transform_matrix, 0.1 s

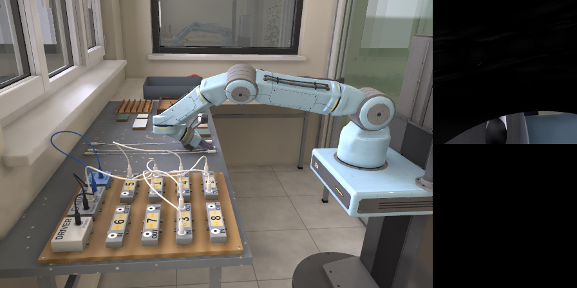R 539 -213 14, -84 -15 -53, 17 -98 0, 10. Camera 641 968 500, -10 -92 -37, -99 10 2
matrix: 0.518 0.174 -0.838 0.539 0.092 -0.985 -0.147 -0.213 -0.851 -0.001 -0.526 0.014; gripper: 0.010

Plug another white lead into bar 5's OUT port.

matrix: 0.519 0.175 -0.837 0.537 0.093 -0.985 -0.148 -0.213 -0.850 -0.001 -0.527 0.020; gripper: 0.000
